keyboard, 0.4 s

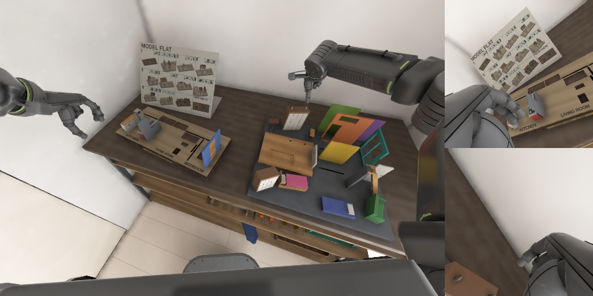R 337 384 567, 25 97 -7, 25 0 97, 40, tips 13 3 105, 13 75 106, 5 37 62, -9 34 56, -18 33 50. L -331 291 295, 0 100 -1, -12 -1 -99, 48, tips 12 -9 104, 20 -69 106, 5 -70 105, -8 -34 56, -18 -32 50. Base. Camera 584, 0 79 61, 100 0 0

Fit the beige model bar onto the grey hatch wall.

R> d1 x1 L> d1 B 0 0 -6.5
